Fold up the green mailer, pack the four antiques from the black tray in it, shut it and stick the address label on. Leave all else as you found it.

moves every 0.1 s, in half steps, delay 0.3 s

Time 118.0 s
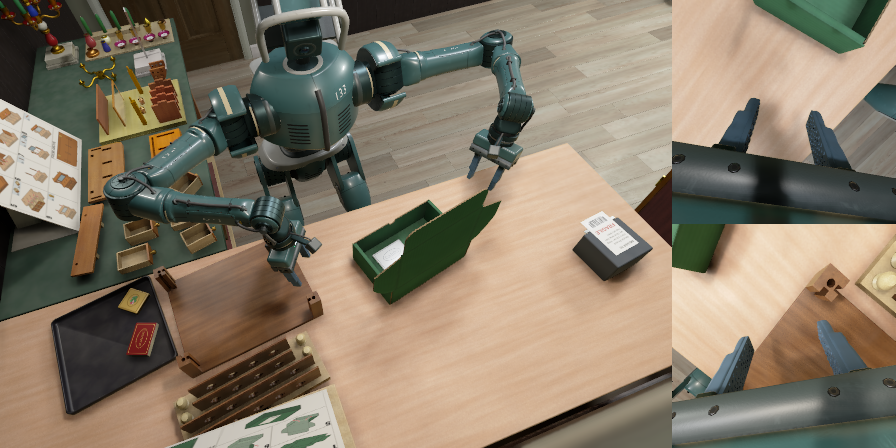C555 R459714365521598493468500405069e373662389 L582708426483597483428500569052e600665510

R372506462500550500500
R372506462500550500500
R372506462501550502500
R374504461499550503500
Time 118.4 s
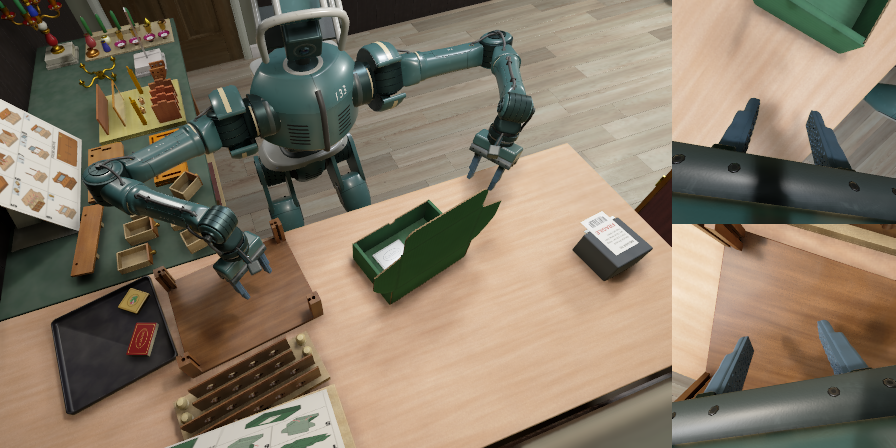C555 R433715357516598487436500423073e357667404 L582708426483597483428500569052e600665510

R374504461498550501500
R372504462498550501503
R371504463501550502500
R373504464501550502500
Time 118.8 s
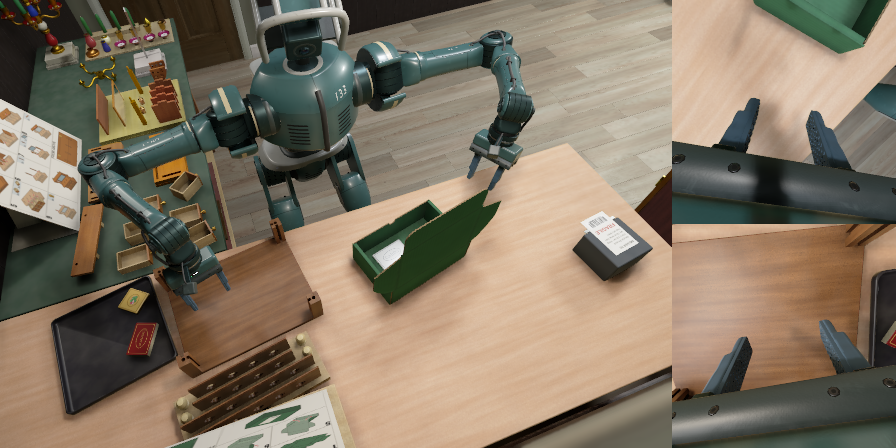C555 R406716349511598482413500451073e350671416 L582708426483597483428500569052e600665510

R373506464499550503500
R382504466498546501500
R423504480498528501500
R471502492498510501500
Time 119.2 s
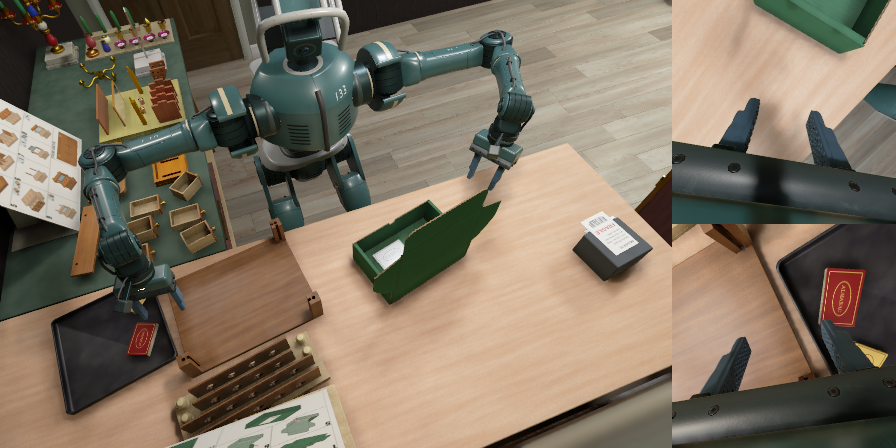C555 R382717343505598480402501481076e347673421 L582708426483597483428500569052e600665510

hold
R503498501500500500500
R502500499
hold
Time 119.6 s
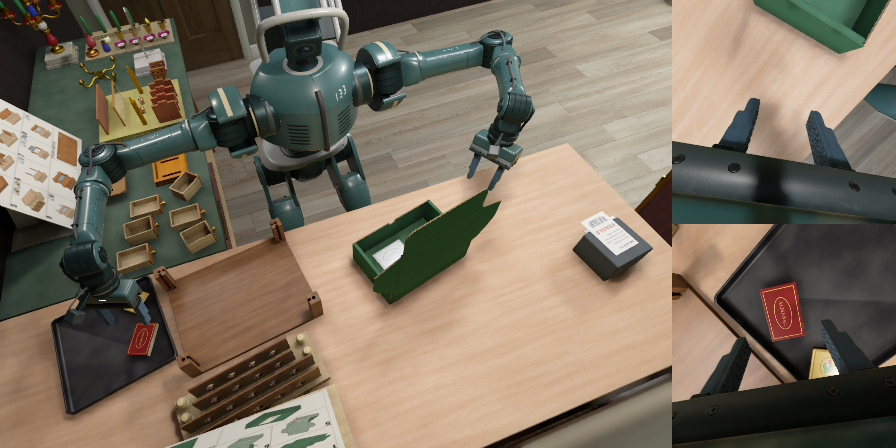C555 R365718338500598479400500503076e347673422 L582708426483597483428500569052e600665510

R502504499
R501524494503500501500
R501548487504500500500
R501562483504500500500
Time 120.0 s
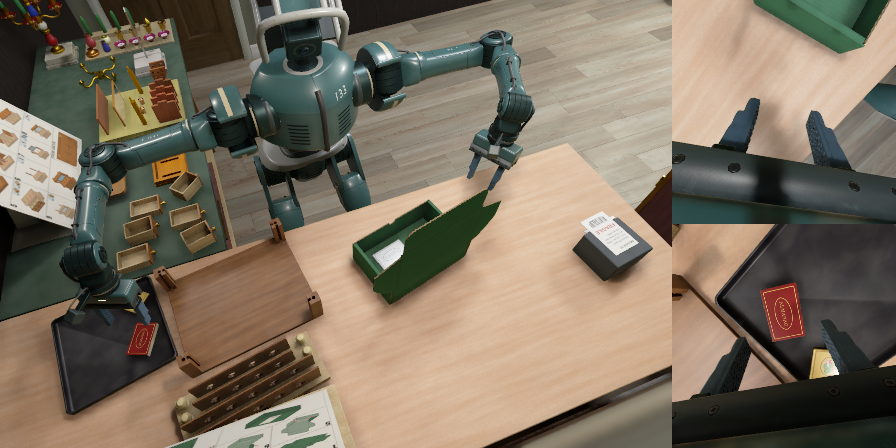C555 R365718338500598479400500503076e347673422 L582708426483597483428500569052e600665510

R499562484504500500500
R499554491503500501500
R500544496
R500534500
